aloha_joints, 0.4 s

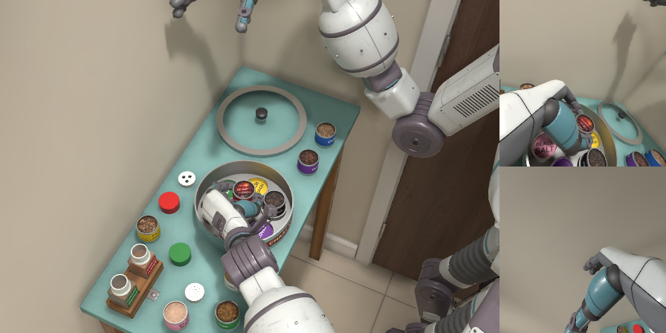R joints 32 1 3 125 48 -75 67, 655 -45 468, 18 98 -9, 98 -19 -12, 119, tips 21 -14 152, 30 130 154, 6 130 155. L joints 23 49 -41 113 65 -26 45, 548 72 95, -8 -82 -57, -100 9 0, 27, tips 22 -26 153, 22 -90 154, 9 -56 79. Torso joints 554. Camera 261 769 1248, 21 -54 -81, -93 -36 0
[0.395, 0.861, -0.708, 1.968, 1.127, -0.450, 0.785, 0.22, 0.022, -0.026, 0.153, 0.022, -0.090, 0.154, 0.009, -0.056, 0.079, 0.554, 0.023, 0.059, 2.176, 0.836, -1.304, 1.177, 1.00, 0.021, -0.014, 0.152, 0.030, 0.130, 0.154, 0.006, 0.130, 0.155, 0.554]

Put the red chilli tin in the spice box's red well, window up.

[0.392, 0.841, -0.755, 1.895, 1.183, -0.387, 0.688, 0.10, 0.022, -0.042, 0.150, 0.024, -0.074, 0.151, 0.009, -0.055, 0.079, 0.554, 0.023, 0.060, 2.176, 0.837, -1.304, 1.177, 1.00, 0.021, -0.014, 0.152, 0.030, 0.130, 0.154, 0.006, 0.130, 0.155, 0.554]
